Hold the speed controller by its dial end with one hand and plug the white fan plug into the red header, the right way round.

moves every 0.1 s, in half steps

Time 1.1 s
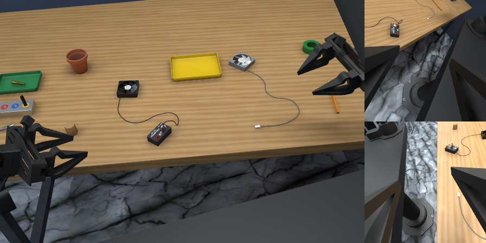C545 R560641414409539484483501599066 L443641372575546547561481423066

R498490502502500502500 L501492504502500498500
R494500511502502500500 L505494513504506503500
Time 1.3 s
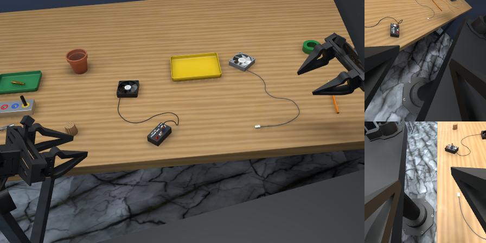C545 R560641414409539484483501599066 L443641372575546547560481423066

R487518524499504496460 L517498528507518508488
R473540539499506487460 L532500552511536517500
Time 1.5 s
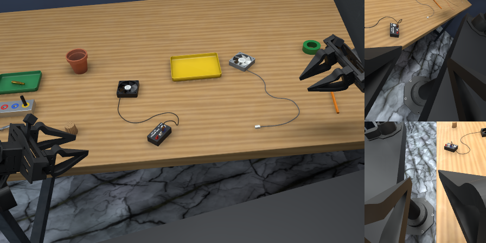C545 R559643415410541485484503599026 L444641374576548544557483420054

R463560551498508481488 L549504570519554525500
R455576558497510475500 L558506584527568528500
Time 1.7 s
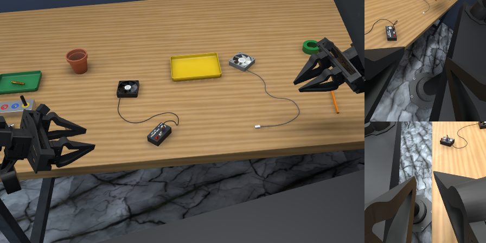C545 R556649419412546486487505599024 L448643380578552535545491411054

R450590561498514471500 L563508589534576532500
R448598561503516468500 L565508591540578531500
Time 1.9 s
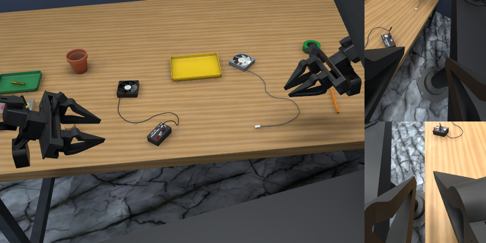C545 R554655422415551488490508599024 L451644385580555526531500405054

R447602556505516466500 L565510591545580530500
R453598547509516465500 L561512588547580528500
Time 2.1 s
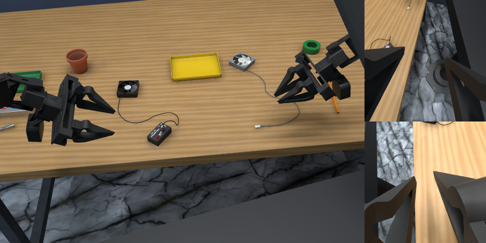C545 R550664427420559491495508600024 L456645392579560515509513401054

R457590538511516468500 L558512586549578529500
R467572530514512474500 L553514581549578529500
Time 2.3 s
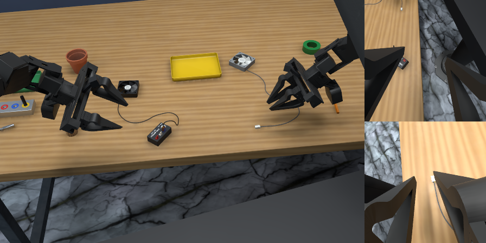C545 R546674430428569497502506600024 L462648400575566503480528406054

R473554521512510480500 L552514574551578527500
R483532515511506488500 L551516570551578527500
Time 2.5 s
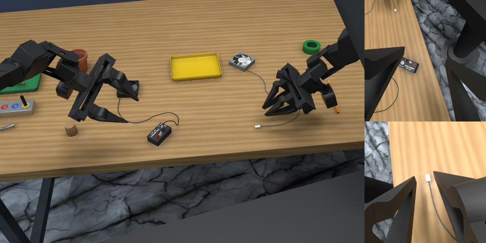C545 R545679431432573501505503600024 L466650406570572497458538418054

R487512512508504493500 L547518567551578527500
L544520564550578527500
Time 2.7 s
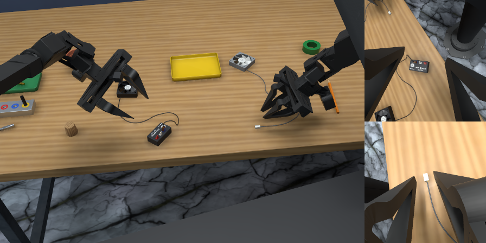C545 R544681431433575502505502600024 L469653411563577492438544435054

L540522562549578529500
L535524558547578528500
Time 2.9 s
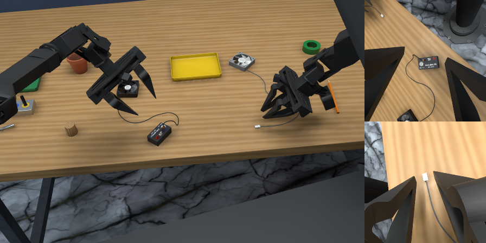C545 R544681431434575502506502600024 L471655415557582490426545451054

L532526554545578530500
L529530549542580531500
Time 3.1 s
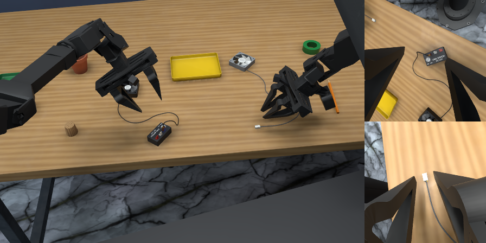C545 R544681431434575502506502600024 L474659420545589489412542480054

L525532544540580535500
L523536537535580538500
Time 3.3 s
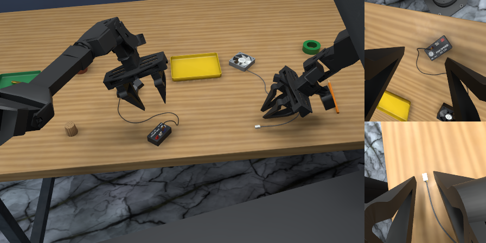C545 R544681431434575502506502600024 L476662422536593489407536499054

L518538532531580539500
L513538525527576538500
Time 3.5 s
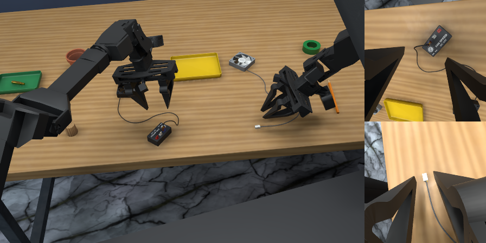C545 R544681431434575502506502600024 L477667425524597490406525523054

L508536520521568537500
L503526515516554532500
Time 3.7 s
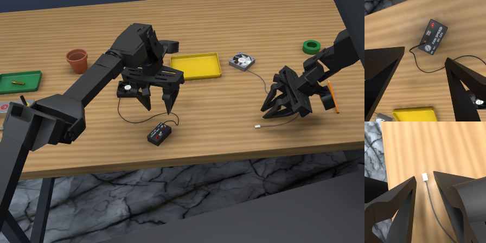C545 R544681431434575502506502600024 L478672426508599492413511547054

L502516511511540525500
L500504508507524516500
